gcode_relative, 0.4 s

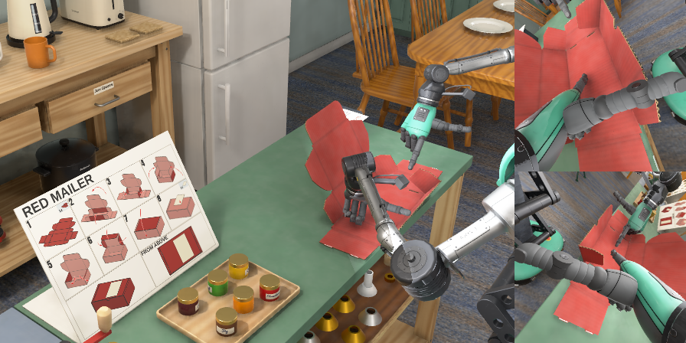R 461 -179 899, 0 -21 -98, -2 98 -21, 74, tips 122 2 32, 27 148 90, 6 34 82, -9 30 78, -19 32 72. L 459 151 818, -8 25 -96, -27 92 27, 79, tips 122 -1 31, 30 -154 80, 5 -35 83, -8 -30 78, -19 -32 72. Base. Camera -159 1433 1805, 51 -70 -50, -80 -60 1

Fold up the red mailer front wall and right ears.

T1 G91 G1 X9.8 Y26.5 Z30.9 A-8.1 B-0.3 C-3.3 S73.0
T1 M100 (index) 1.9 -4.2 6.9
T2 G91 G1 X6.7 Y33.7 Z32.4 A-2.9 B0.0 C-1.1 S72.6
T2 M100 (index) -6.8 7.0 11.1
T2 M100 (middle) 1.2 1.0 -1.6
